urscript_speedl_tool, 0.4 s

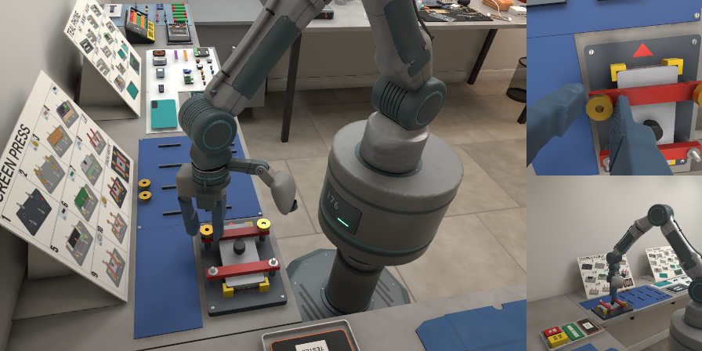R -58 596 534, 4 100 -2, 99 -4 -17, 33. Base. Camera 657, 4 64 77, 100 -6 0

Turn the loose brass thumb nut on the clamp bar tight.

speedl(in_tool([0.029, -0.013, -0.001, -0.01, 0.09, -2.10]), a=5)
rq_move(162)
set_base([0.000, 0.000, 0.000])
